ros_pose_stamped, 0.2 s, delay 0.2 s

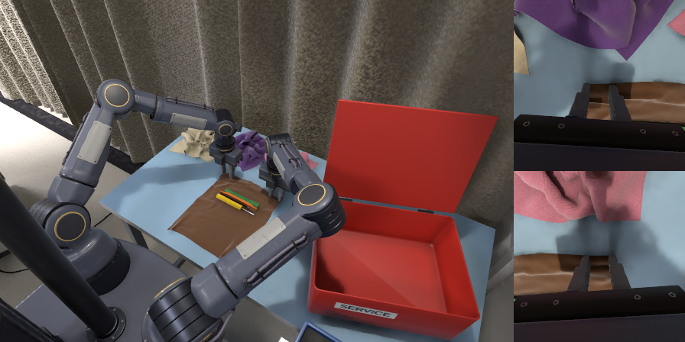R 567 -120 18, 0 0 -100, 0 -100 0, 26. L 564 81 18, 0 0 -100, 1 -100 0, 26. Base. Camera -66 -451 868, 59 38 -72, 54 -84 0
right_pose: {position: {x: 0.5669, y: -0.1196, z: 0.0184}, orientation: {x: -1.000, y: -0.002, z: -0.002, w: 0.000}}
right_gripper: {position: 0.0261}
left_pose: {position: {x: 0.5641, y: 0.0815, z: 0.0178}, orientation: {x: 1.000, y: 0.004, z: -0.001, w: 0.001}}
left_gripper: {position: 0.0260}
base: {forward: 0.0000, left: 0.0000, turn_left: 0.000}

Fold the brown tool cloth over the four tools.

right_pose: {position: {x: 0.5667, y: -0.1201, z: 0.0120}, orientation: {x: -1.000, y: -0.002, z: -0.003, w: 0.000}}
left_pose: {position: {x: 0.5647, y: 0.0816, z: 0.0113}, orientation: {x: 1.000, y: 0.004, z: -0.001, w: 0.001}}
base: {forward: 0.0001, left: 0.0000, turn_left: 0.000}
